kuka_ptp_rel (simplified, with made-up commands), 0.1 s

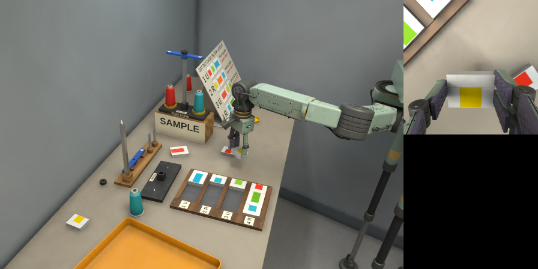R joints -67 108 92 94 72 87 -71, 729 168 87, 0 0 -100, 70 -71 0, 54. Torso joints 591. Base. Camera 595 1288 859, 20 -82 -54, -97 -26 3

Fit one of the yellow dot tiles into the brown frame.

PTP_REL {A1 -1.58, A2 -0.40, A3 0.08, A4 -1.48, A5 0.28, A6 0.40, A7 -2.53}
GRIP(44.9)
